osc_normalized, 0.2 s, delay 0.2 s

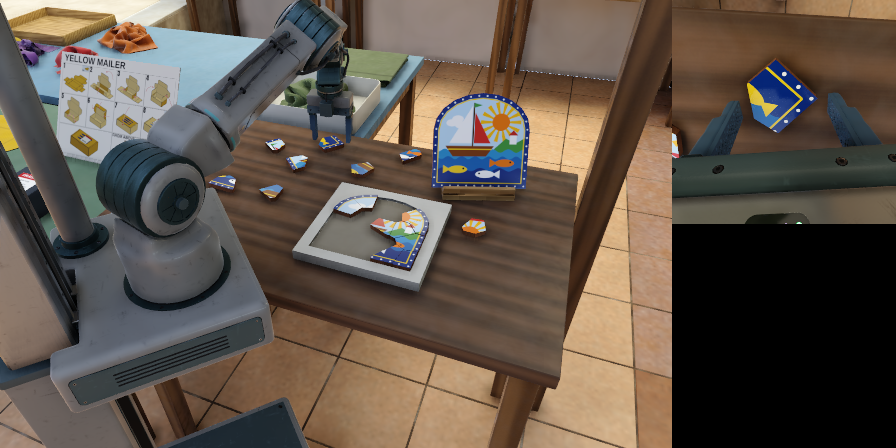R 528 474 32, 0 0 -100, 78 -62 0, 80. Base. Camera 65 -648 690, 30 73 -62, 91 -41 -3

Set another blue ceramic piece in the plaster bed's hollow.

[0.000, 0.005, -0.018, 0.000, 0.000, 0.000, 0.03, 0.000, 0.000, 0.000]
